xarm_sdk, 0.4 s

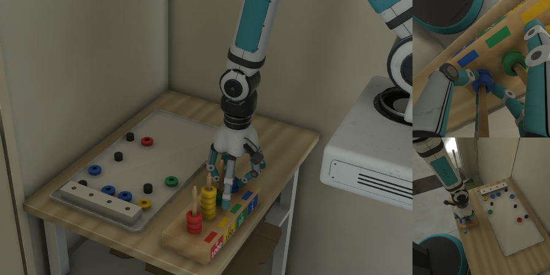R 406 29 73, 0 0 -100, 100 -4 0, 27, tips 0 -19 145, 91 -30 145, 14 18 146, -13 18 146, -89 -29 145. Base. Camera -53 1099 915, 38 -76 -53, -89 -46 3
arm.set_servo_cartesian([405.8, 29.4, 72.5, -180.0, -0.2, 87.6])
arm.set_gripper_position(144)
arm.move_thumb(0.0, -19.5, 145.4)
arm.move_index(91.1, -29.8, 144.7)
arm.move_middle(13.9, 18.4, 146.1)
arm.move_ring(-12.5, 17.6, 145.6)
arm.move_little(-89.2, -29.4, 145.3)
base.move(0.0, 0.0, 0.0)

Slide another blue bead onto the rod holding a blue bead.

arm.set_servo_cartesian([406.0, 29.6, 72.8, -180.1, -0.2, 87.5])
arm.set_gripper_position(154)
arm.move_thumb(0.0, -20.3, 145.4)
arm.move_index(91.0, -29.9, 144.7)
arm.move_middle(14.2, 19.8, 146.2)
arm.move_ring(-12.8, 19.0, 145.8)
arm.move_little(-88.8, -29.4, 145.4)
base.move(-0.1, 0.2, 0.0)
